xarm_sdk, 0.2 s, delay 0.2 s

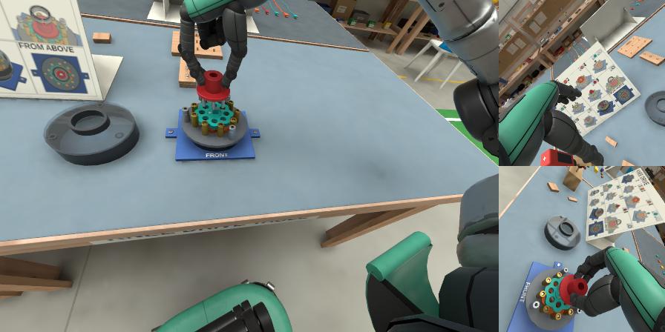R 504 -127 925, 2 0 -100, 53 85 1, 21, tips 16 27 124, 24 63 125, 6 64 126, -10 43 56, -22 42 51. L 529 256 1113, 17 -6 -98, -92 34 -18, 96, tips 15 12 123, 21 -106 124, 4 -106 125, -13 -107 122, -28 -104 102. Base. Head -26 35. Camera 234 -39 1084, 47 -36 -80, -41 -90 16
right.set_servo_cartesian([504.3, -126.7, 925.0, 179.5, 1.2, 148.3])
right.set_gripper_position(187)
right.move_thumb(15.7, 27.1, 124.4)
right.move_index(23.7, 62.7, 125.4)
right.move_middle(5.8, 63.7, 125.8)
right.move_ring(-9.9, 42.6, 56.2)
right.move_little(-22.1, 42.2, 50.9)
left.set_servo_cartesian([529.4, 255.7, 1113.5, -169.7, 0.3, -110.1])
left.set_gripper_position(850)
left.move_thumb(15.1, 12.0, 123.1)
left.move_index(21.1, -105.7, 124.2)
left.move_middle(4.0, -106.2, 125.3)
left.move_ring(-12.5, -106.9, 121.6)
left.move_little(-28.1, -104.4, 102.2)
base.move(0.0, 0.0, 0.0)
head.move(-26.1, 35.0)

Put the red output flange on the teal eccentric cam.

right.set_servo_cartesian([499.4, -128.5, 918.1, 180.0, 0.6, 149.4])
right.set_gripper_position(57)
right.move_thumb(16.5, 42.2, 120.5)
right.move_index(22.6, 56.4, 123.5)
right.move_middle(5.9, 55.4, 122.6)
right.move_ring(-10.0, 42.8, 56.0)
right.move_little(-21.6, 41.8, 51.1)
left.set_servo_cartesian([529.9, 255.9, 1113.5, -169.7, 0.3, -110.1])
left.move_thumb(15.0, 12.0, 123.1)
left.move_middle(3.9, -106.2, 125.3)
base.move(0.0, 0.2, 0.0)
